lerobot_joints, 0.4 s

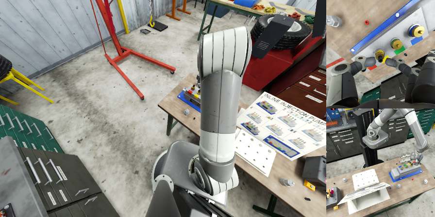R joints -37 35 -35 100 5 64 125, 595 98 169, -4 -2 -100, -86 -51 4, 23, tips 0 -24 158, 30 124 157, 0 22 160, -30 125 156. Torso joints 818. Base. Camera 2 180 820, 46 17 -87, 35 -94 0
{"j1.pos": -37.5, "j2.pos": 34.8, "j3.pos": -35.0, "j4.pos": 99.8, "j5.pos": 4.8, "j6.pos": 64.4, "j7.pos": 125.1, "grip.pos": 15, "thumb_x.pos": 0.0, "thumb_y.pos": -24.1, "thumb_z.pos": 157.9, "index_x.pos": 30.3, "index_y.pos": 124.4, "index_z.pos": 157.3, "middle_x.pos": 0.0, "middle_y.pos": 22.0, "middle_z.pos": 160.5, "ring_x.pos": -30.3, "ring_y.pos": 124.8, "ring_z.pos": 156.5, "t1.pos": 818.4, "forward.pos": 0.0, "left.pos": 0.0, "turn_left.pos": 0.0}

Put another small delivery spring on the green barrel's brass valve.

{"j1.pos": -37.7, "j2.pos": 34.3, "j3.pos": -35.3, "j4.pos": 99.6, "j5.pos": 4.1, "j6.pos": 65.4, "j7.pos": 125.0, "grip.pos": 15, "thumb_x.pos": 0.0, "thumb_y.pos": -24.0, "thumb_z.pos": 158.0, "index_x.pos": 30.3, "index_y.pos": 123.9, "index_z.pos": 157.8, "middle_x.pos": 0.0, "middle_y.pos": 22.1, "middle_z.pos": 160.4, "ring_x.pos": -30.3, "ring_y.pos": 124.9, "ring_z.pos": 157.1, "t1.pos": 818.4, "forward.pos": 0.0, "left.pos": 0.0, "turn_left.pos": 0.0}
